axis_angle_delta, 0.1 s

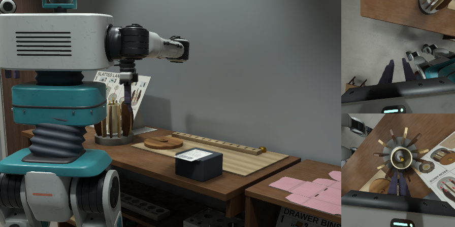R 526 -102 141, 0 0 -100, 100 7 0, 5. L 299 300 308, 0 0 -100, -26 -97 0, 30. Base. Camera -1257 -539 482, 97 14 -19, 14 -99 0

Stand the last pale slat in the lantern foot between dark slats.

right position: -0.1 0.0 0.0; gripper: 1.5
left position: 0.0 0.0 0.0
base: 0.0 0.0 0.0
